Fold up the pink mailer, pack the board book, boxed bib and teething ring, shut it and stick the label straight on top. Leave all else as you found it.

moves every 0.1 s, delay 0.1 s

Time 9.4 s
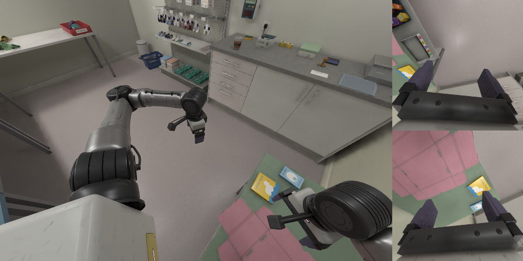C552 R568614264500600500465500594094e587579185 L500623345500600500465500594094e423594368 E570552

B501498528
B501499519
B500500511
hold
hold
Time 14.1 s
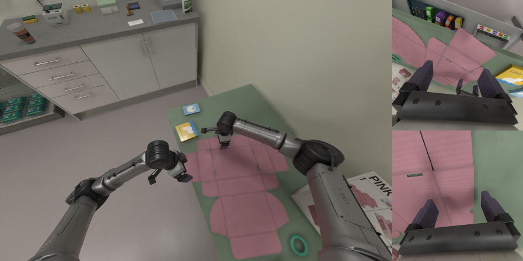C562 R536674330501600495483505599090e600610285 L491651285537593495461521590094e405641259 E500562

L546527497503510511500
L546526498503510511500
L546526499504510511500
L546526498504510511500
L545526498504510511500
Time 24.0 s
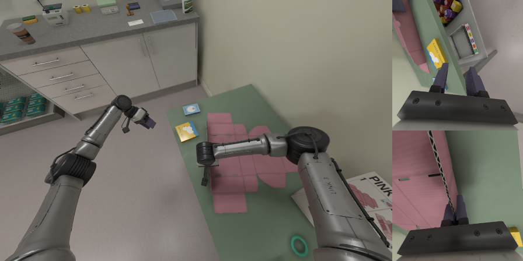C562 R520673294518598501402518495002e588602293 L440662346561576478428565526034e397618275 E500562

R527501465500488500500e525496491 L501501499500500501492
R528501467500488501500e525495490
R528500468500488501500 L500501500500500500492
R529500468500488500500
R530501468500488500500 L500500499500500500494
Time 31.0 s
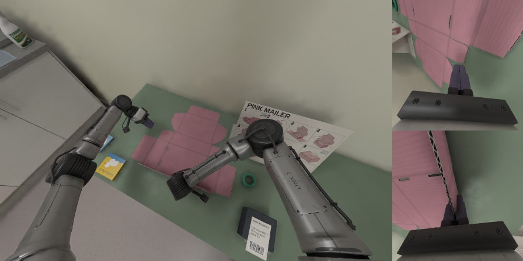C562 R490673273506598517466518408002e556600298 L440662346561577478428564526000e397618275 E500562

R498501499499499501500 B500500495
R498500499499499501500 B500500496
B500500497
hold
hold
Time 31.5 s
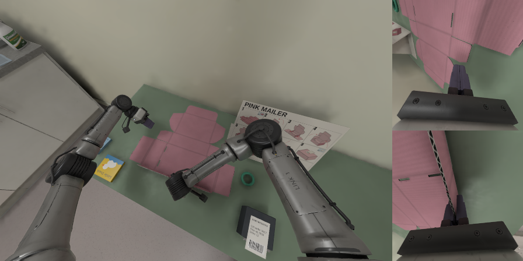C562 R489673273506598517467518407002e556600298 L440662346561577478428564526000e397618276 E500562

hold
R501498500501500502500 L500521500
R501496499501500503500 L501538500500499500500
R502496499501500504500 L503531499
R502496499501500505500
R500496500501500505500
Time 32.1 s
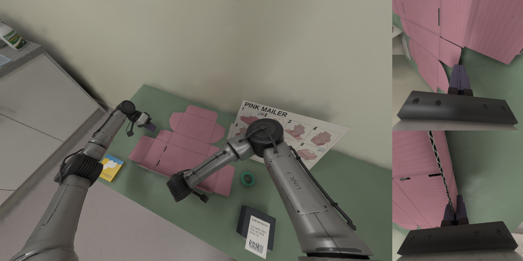C562 R490672273503598518467518407002e557599298 L441673346561576478428565525000e401621276 E500562

R500496501501500505500 L498501501
L500513500
R500499499 L504523499
L515518495
R499501500 L525504491
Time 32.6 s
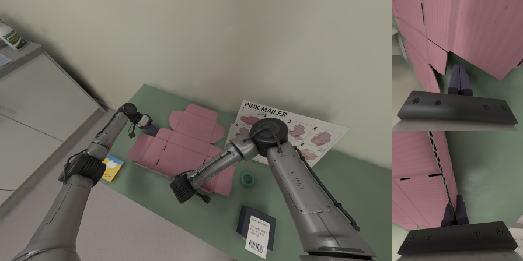C562 R490670273498598520466518408002e560599298 L441678346561576479428564525000e404623277 E500562

R499503501499500499500 L528487490
R498506501498500496500 L526476490
R495507503499499496500 L530476489
R496506502499498497500 L535483487e498502497
L539494485
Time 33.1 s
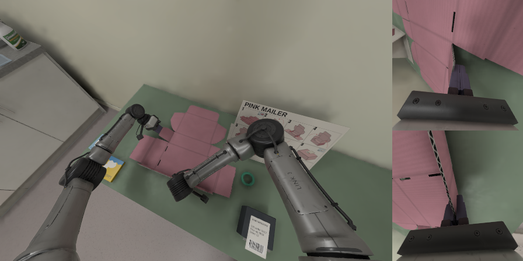C562 R490672273506598517466518408002e557600298 L455672341561577479428564525000e402626273 E500562

R500500500500498502500 L540503486
L538509487
L535512488
L525517491
L514519495
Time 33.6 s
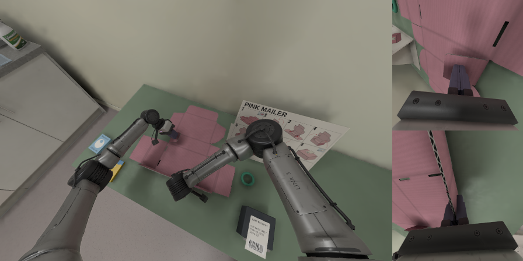C562 R489673273505598517466518408002e556600298 L474673334561577479428564525000e407630273 E500562

L505513498
L501502499
L498479500
L496457499
L488449497
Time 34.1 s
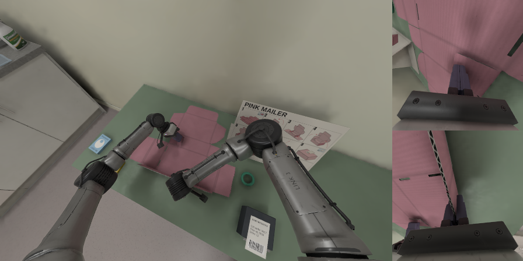C562 R489673273506598517467518407002e556600298 L478675332561576479428564525000e409632272 E500562

L479457491500500499500e471485496
L467477481499500498500
L456494472499500498500
L451503468499500498500
L451504469499500498500
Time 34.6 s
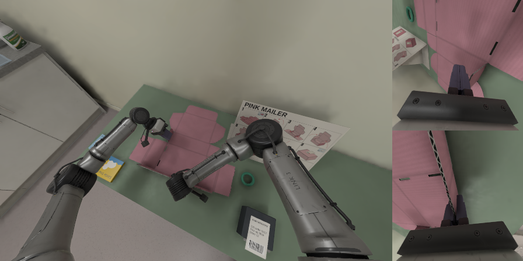C562 R489673273505598518467518407002e556600298 L465658325562576479429566525000e392626266 E500562

L452504470498501498500
L452504470499501497500
L452504469499500497500
L452505469499500498500
L454509468499500498500
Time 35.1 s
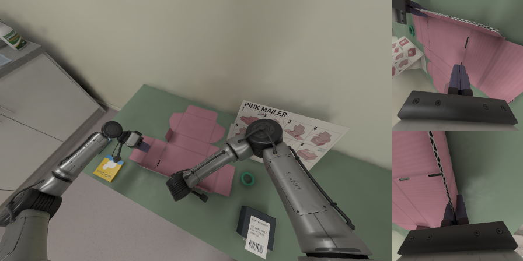C562 R489673273505598518467518407002e556600298 L439660309565572478432569524000e373621246 E500562

L459515467
L471527466499500499500
L486534469
L509524480
L528508496
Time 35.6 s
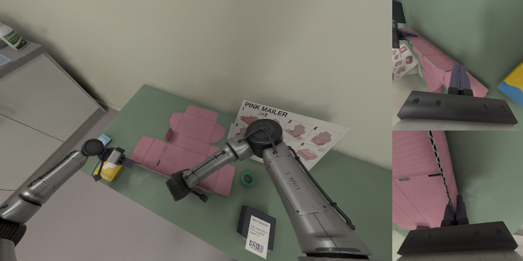C562 R489673273505598518467518407002e556599298 L421672290567570477433571523000e363616228 E500562

L534497516
L532494530e519516529
L536493529
L541494521501501502500
L544496510502500507500
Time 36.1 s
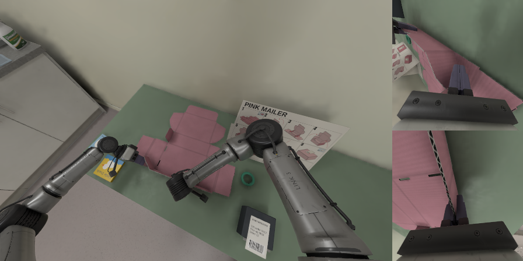C562 R489673273505598518467518408002e556600298 L437671299567571477433571523000e370623238 E500562

L544497501504500511500
L540499489505500514500
L533501479505500514500
L524503473504500510500
L514503473503500506500
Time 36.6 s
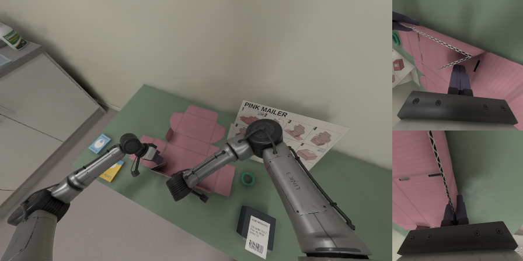C562 R489673273505598518467518407002e556600298 L458670297551584482421554528000e378628247 E500562

L505502483501500503500
L500499495
L498486504
L497473509
L496467512
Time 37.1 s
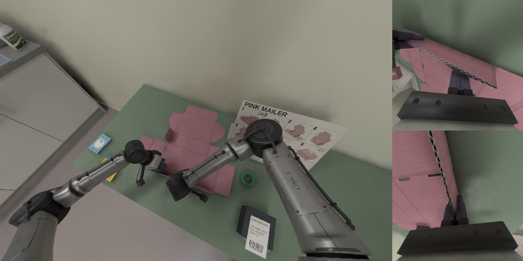C562 R489673273505598517467518407002e556599298 L462668290546587484418549529000e378628246 E500562

L496469511
L498480506
hold
hold
hold
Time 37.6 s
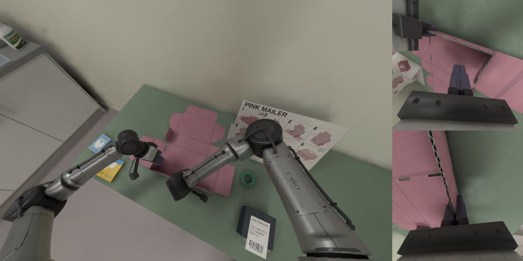C562 R489673273505598518467518407002e556600298 L460656294546587484418549529000e377624250 E500562

L500500501
hold
R499501499 L500500500
hold
R499501500
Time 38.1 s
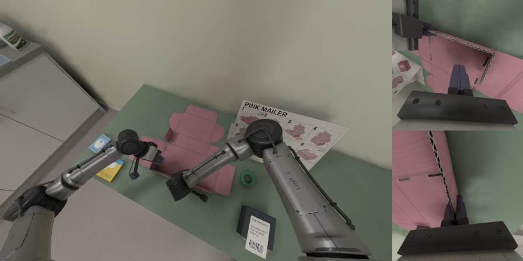C562 R489673273505598518467518407002e556600298 L461656295546587484418549529000e377624250 E500562

hold
hold
hold
L483491507499500498500
L467484515498500495500
L457491522498499495500
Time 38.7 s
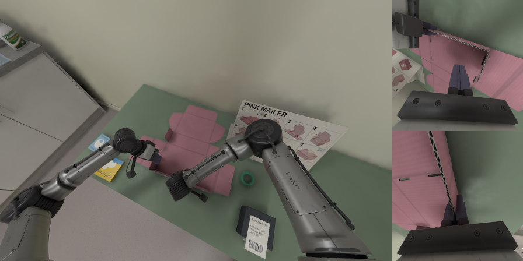C562 R489673273505598518467518407002e556600298 L456654296548586483419551528000e375622249 E500562

L457506524499500495500
R501499499500500502500 L460516524499500496500
R502497499500500503500 L461520524499500497500
R501496499501500504500 L462522525499500497500
R501496500501500504500 L462522525499500497500
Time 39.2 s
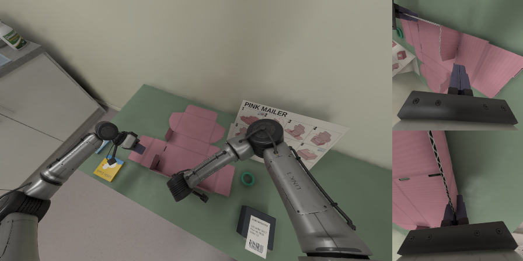C562 R489672273503598518467518407002e557600298 L434659309555581481423558527000e370618246 E500562

R501496500501500504500 L462521524499500497500
R501496500501500504500 L461521524499500497500
L462523525499500497500
L466524523499500498500
L479527514
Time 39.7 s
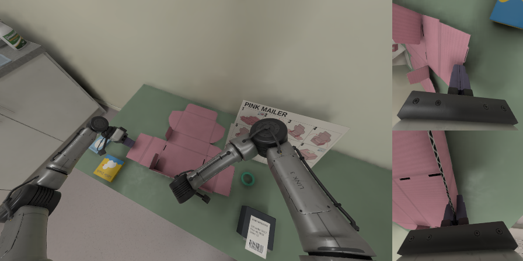C562 R490670273499598520466518408002e560599298 L414671322561577479428564525000e374620251 E500562

L496527504
L516518495500500500500
R500501499 L528503490
R499503500499500499500 L526479491499500496500
R498506501498501497500 L520460493498500493500e489491494
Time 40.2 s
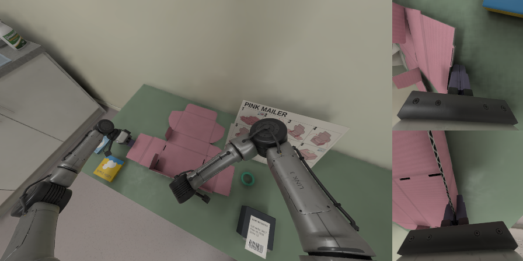C562 R490671273499598520466519408002e559599298 L418678321562576478429565525000e379624253 E500562

R496507501497500496500 L520453494498500494500e488488495
R497507500497500495500 L521455492499500497526e489488496
R500505500 L508460495501503500500
L492466497504507502500
L498480490510515504500
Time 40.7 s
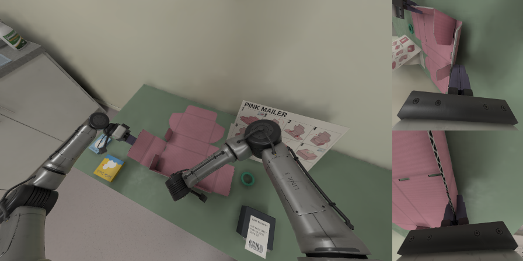C562 R489673273505598517467518407002e556600298 L425656318565572476433569527000e373619251 E500562

L514495478516524507500
L525505471518528508500
L526506471518528509500
L525505472518528509500
L525505473519528509500
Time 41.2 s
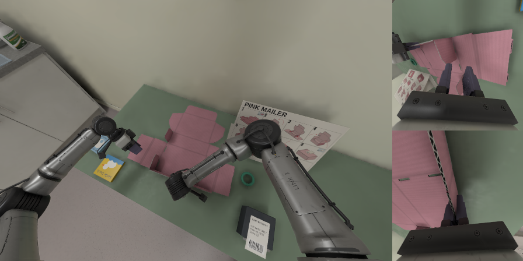C562 R489674273506598517468518407002e556600298 L433654306542587476447545572026e370616249 E500562

L525505473519528508500
L525504474518528508500
L525504474518528509500
L526504474518528509500
L526503474518528509500
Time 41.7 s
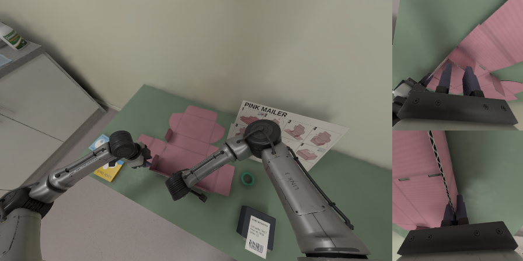C562 R489674273506598517467518407002e556600298 L447656292518598493489509599026e372618248 E500562

L525504476518527508500
L522511481516524507500
L518520486512519506492
L512530495507510504500
L506534502
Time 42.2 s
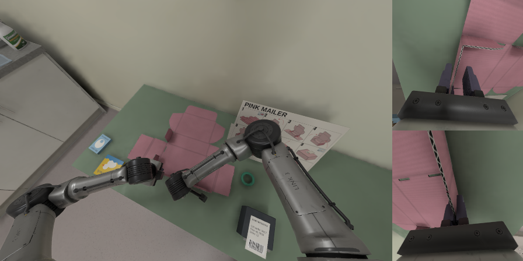C562 R489674273506598517467518407002e555600298 L458663282506599516532483593026e377624251 E500562

L501528504500500500500
L500518503
L500508502500500500492
R500501499500500500522
L501500500500500500496
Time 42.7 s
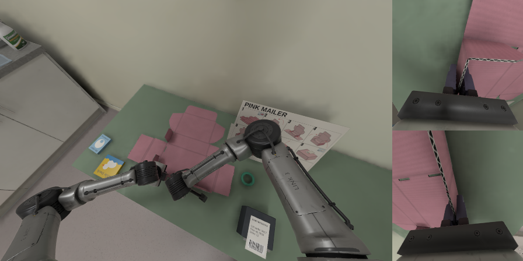C562 R489674273506598517467518407002e556600298 L459674284505599516533483593010e380628249 E500562

hold
L500500500500500499497
hold
L500500499
hold
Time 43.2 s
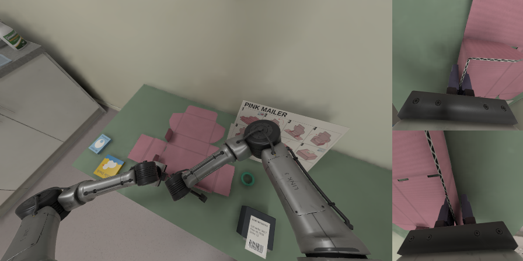C562 R489674273506598517467518407022e555600298 L459673284506598517532482593002e380628248 E500562

hold
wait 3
R500497500
R499479497
R501461494499501501492e502476507 L498500500
R513462499498507505500 L486500502499503500500
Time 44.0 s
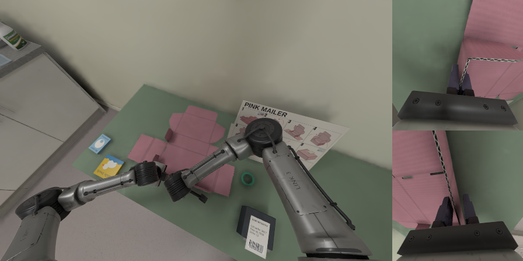C562 R488668272506598517467518407024e555599298 L459673284506598517532482593002e380628248 E500562

R528475506496514509500 L472500505499505500500
R533491505494520513500 L466500506499505500500
R531502499493525516493 L467501506500505500500
R525508492493527517500 L479501503
R520509487493527517496
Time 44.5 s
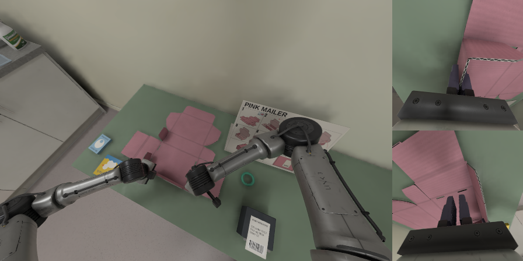C562 R502659273488599509437499423010e579596297 L445673286508598517541482589002e370619243 E500562

R516509485493527517500
R514509484492527518497
R511510483493526518500e541529463
R509510482493526518500
R506509482493527518500
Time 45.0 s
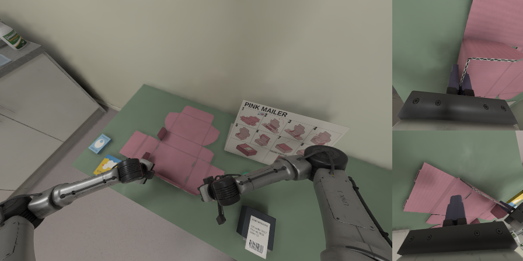C562 R510664264461592508413466463000e605612281 L445673286507598517541482589002e369618242 E500562

R504509481492527517500
R498509479493527517500
R492508478493527518500
R484508476493527518500e500539449
R481507476494525516500e492538451
